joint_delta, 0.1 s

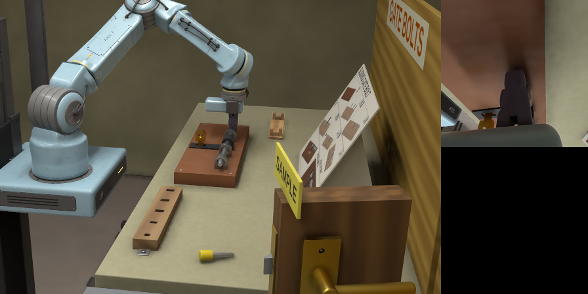R joints -68 55 -73 109 38 77 39, 501 184 54, 0 0 -100, 100 0 0, 0. Torso joints 478. Camera 669 -1487 610, -11 93 -34, 99 13 2

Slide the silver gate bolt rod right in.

R492502500493497504513501
